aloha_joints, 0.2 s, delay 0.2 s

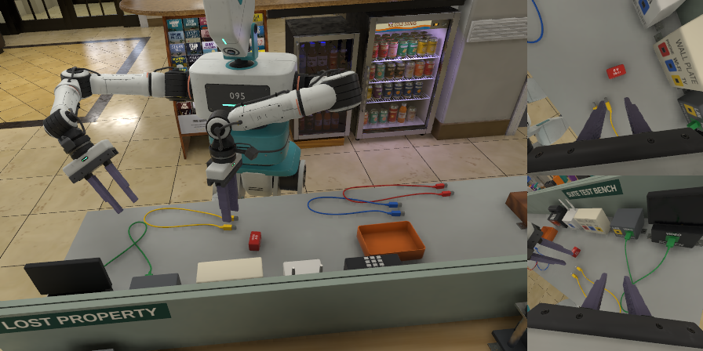R joints 114 67 -111 99 -54 62 -2, 499 -234 144, 20 58 -79, 49 -76 -44, 39. L joints 114 16 -107 102 103 -77 -15, 432 33 88, 12 3 -99, 99 -11 12, 44. Torso joints 269. Base. Camera 1158 304 762, -79 -18 -59, -19 98 -5
[1.989, 0.283, -1.876, 1.783, 1.805, -1.337, -0.254, 0.34, 1.995, 1.172, -1.935, 1.731, -0.935, 1.088, -0.039, 0.30, 0.269, 0.000, 0.000, 0.000]

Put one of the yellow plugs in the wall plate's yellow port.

[1.943, 0.284, -1.887, 1.747, 1.893, -1.324, -0.098, 0.34, 2.005, 1.261, -1.893, 1.668, -0.796, 1.292, -0.172, 0.30, 0.269, 0.000, 0.000, 0.000]
